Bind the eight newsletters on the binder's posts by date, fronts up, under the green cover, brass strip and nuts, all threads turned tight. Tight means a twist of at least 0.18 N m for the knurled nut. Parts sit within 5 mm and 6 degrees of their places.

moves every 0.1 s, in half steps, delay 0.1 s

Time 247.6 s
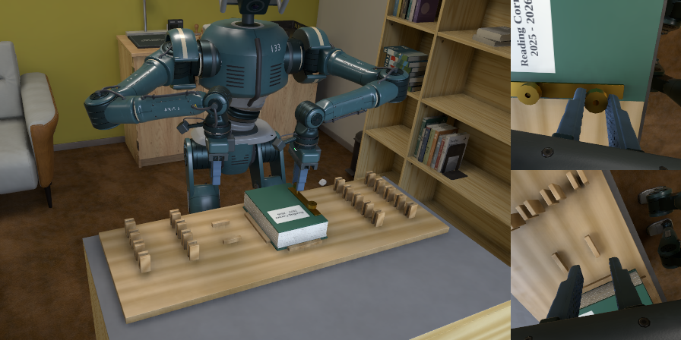C529 R482661520498600498483501598032e411622535 L540675541494600499476499597024e606610582

L498508500
L500510500
L500510500
L500512500
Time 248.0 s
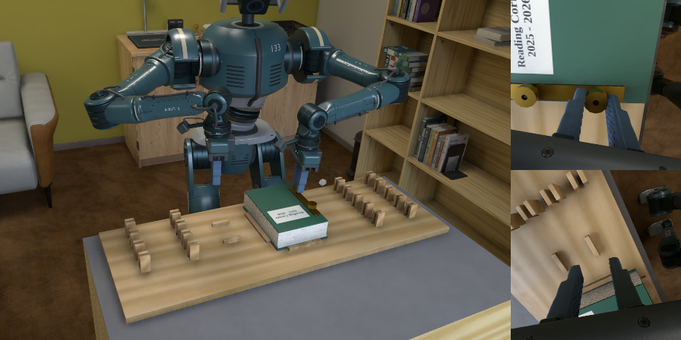C529 R482661520498600498483501598032e411622535 L540677541493600499476499597024e606611582

hold
hold
L500502500
hold
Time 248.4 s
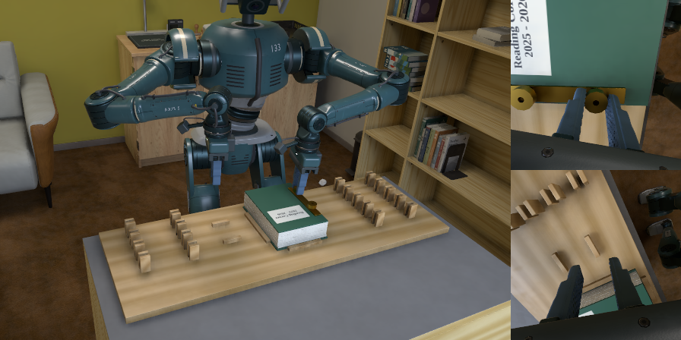C529 R482661520498600498483501598032e411622535 L540678541493600499476500597024e606611582

L500502500500500498500
L500502500500500492500
L500502500503508485500
L500502500502546487500
L500502500501586496500
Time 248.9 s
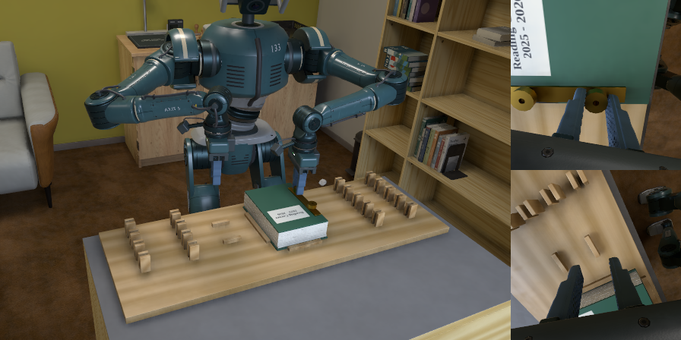C529 R482661520498600498483501598032e411622535 L540678541501600500491500600024e603610579

L500502500500604500500e498492498
L500502500500610500500
L500502500502610500500
L500502500502608500500
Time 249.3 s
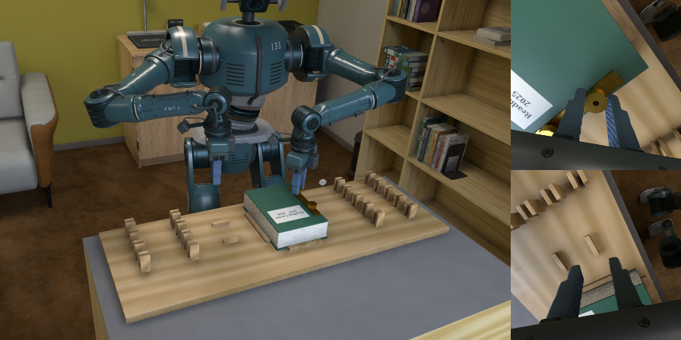C529 R482661520498600498483501598032e411621535 L540678541501600500565499576024e603609579

L500502500502608500500
L500502500502610500500
L500502500502610500500
L500502500502608500500
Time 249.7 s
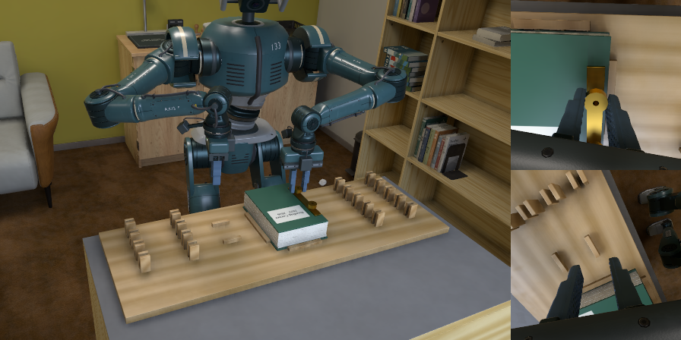C529 R482661520498600498483501598032e411621535 L540678541501600500600499503024e603608579

R500500500 L500502500502610500500
L500502500500608500500e497490496
L500502500500608500500
L500500500502608500500
